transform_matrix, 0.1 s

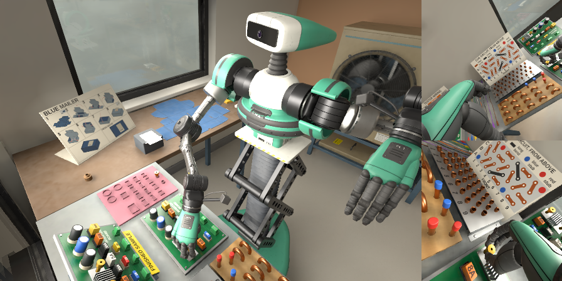R 523 98 56, 0 1 -100, 86 52 0, 8, tips 15 37 123, 25 59 125, 4 60 124, -9 40 62, -21 39 56. L 296 419 394, 0 -1 -100, -100 0 0, 96, tips 15 12 123, 21 -106 124, 4 -106 125, -13 -107 122, -28 -104 102. Base. Camera 775 449 783, -56 -60 -57, -73 69 0
right matrix: -0.516 0.856 -0.003 0.523 0.856 0.516 0.009 0.098 0.009 0.002 -1.000 0.056; gripper: 0.008; thumb: 0.015 0.037 0.123; index: 0.025 0.059 0.125; middle: 0.004 0.060 0.124; ring: -0.009 0.040 0.062; little: -0.021 0.039 0.056
left matrix: 0.002 -1.000 0.000 0.296 -1.000 -0.002 -0.006 0.419 0.006 0.000 -1.000 0.394; gripper: 0.096; thumb: 0.015 0.012 0.123; index: 0.021 -0.106 0.124; middle: 0.004 -0.106 0.125; ring: -0.013 -0.107 0.122; little: -0.028 -0.104 0.102
base: 0.000 0.000 0.000

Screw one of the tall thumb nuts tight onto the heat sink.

right matrix: -0.037 0.999 -0.002 0.525 0.999 0.037 0.005 0.099 0.005 -0.002 -1.000 0.055; gripper: 0.000; thumb: 0.022 0.077 0.098; index: 0.019 0.036 0.114; middle: 0.005 0.039 0.112; ring: -0.010 0.040 0.059; little: -0.021 0.039 0.054
left matrix: 0.002 -1.000 -0.001 0.297 -1.000 -0.002 -0.007 0.420 0.007 0.001 -1.000 0.394
